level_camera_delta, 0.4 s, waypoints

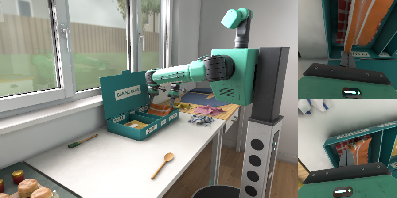R 177 438 1522, -18 97 -15, -56 -22 -80, 2. L 11 441 1637, -27 96 -2, -57 -18 -81, 2. Base. Camera 543, 0 24 97, 100 0 0

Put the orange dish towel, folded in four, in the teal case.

R507518509499499501498 L506519509501501501498 B500500500
